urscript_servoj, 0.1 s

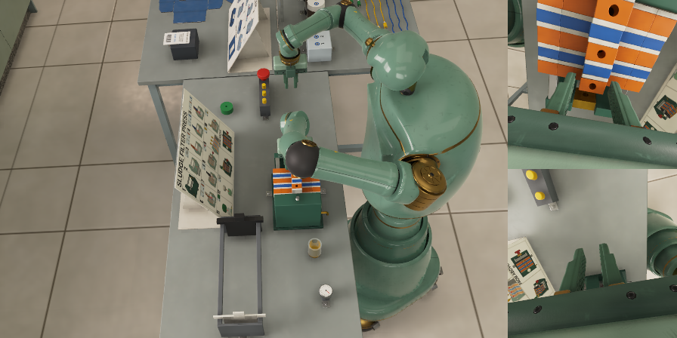R joints 50 72 -35 128 135 -134 9, 359 -345 239, -1 -1 -100, -100 0 1, 20. L joints 118 -2 -121 105 124 -65 22, 365 -38 175, 0 -1 -100, 100 -2 0, 46. Torso joints 339. Base. Camera 423 969 1584, 5 -58 -81, -100 2 -7
servoj([0.8760, 1.2650, -0.6191, 2.2412, 2.3626, -2.3389, 0.1557]) # right
rq_move(208) # right
servoj([2.0674, -0.0310, -2.1137, 1.8239, 2.1627, -1.1284, 0.3773]) # left
rq_move(149) # left
set_torso([0.339])
set_base([0.000, 0.000, 0.0000])

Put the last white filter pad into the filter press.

servoj([0.8775, 1.2638, -0.6204, 2.2406, 2.3632, -2.3403, 0.1572]) # right
servoj([2.1015, 0.0035, -2.0916, 1.8413, 2.2055, -1.1597, 0.3590]) # left
set_base([0.000, 0.000, 0.0003])
